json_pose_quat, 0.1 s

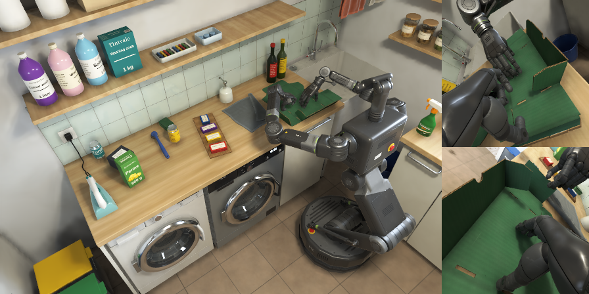R 548 -156 16, 2 3 -100, 0 100 3, 96, tips 16 -9 123, 21 106 124, 4 106 126, -13 107 122, -28 104 102. L 546 43 78, 2 -9 -100, -5 100 -9, 32, tips 16 -14 107, 16 -78 107, 6 -44 74, -10 -40 66, -21 -39 59. Base. Camera -590 1220 1401, 61 -35 -72, -56 -82 -8
{"right": {"position": [0.548, -0.156, 0.016], "rotation": [0.009, -0.001, 1.000, 0.013], "gripper": 0.096, "thumb": [0.016, -0.009, 0.123], "index": [0.021, 0.106, 0.124], "middle": [0.004, 0.106, 0.126], "ring": [-0.013, 0.107, 0.122], "little": [-0.028, 0.104, 0.102]}, "left": {"position": [0.546, 0.043, 0.078], "rotation": [0.008, -0.024, 0.999, -0.043], "gripper": 0.032, "thumb": [0.016, -0.014, 0.107], "index": [0.016, -0.078, 0.107], "middle": [0.006, -0.044, 0.074], "ring": [-0.010, -0.040, 0.066], "little": [-0.021, -0.039, 0.059]}, "base": [0.000, 0.000, 0.000]}

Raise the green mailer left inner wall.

{"right": {"position": [0.545, -0.157, 0.003], "rotation": [0.001, -0.004, 1.000, 0.000], "thumb": [0.017, -0.008, 0.123], "middle": [0.006, 0.105, 0.127]}, "left": {"position": [0.590, 0.050, 0.085], "rotation": [0.022, -0.067, 0.996, -0.046], "thumb": [0.016, -0.015, 0.107], "index": [0.016, -0.078, 0.108], "ring": [-0.010, -0.041, 0.066], "little": [-0.021, -0.038, 0.059]}}
